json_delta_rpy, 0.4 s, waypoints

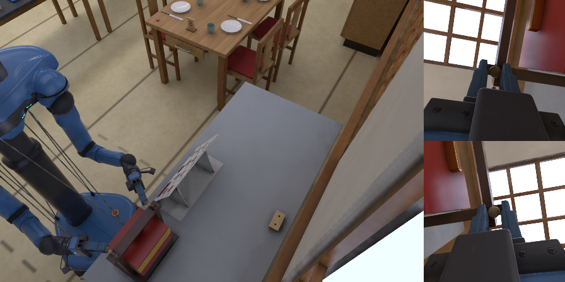R 563 -119 300, 87 49 0, 0 0 100, 23. L 565 124 301, 86 -50 0, 0 0 -100, 23. Base. Camera 1114 -180 1531, -31 48 -82, 84 54 0

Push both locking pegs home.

{"right": {"position": {"x": 1.1, "y": 0.0, "z": 0.7}, "grip": 0.00}, "left": {"position": {"x": 0.3, "y": 0.1, "z": 0.4}, "grip": 0.00}, "base": {"forward": -0.2, "left": -0.1, "turn_left": 0.0}}
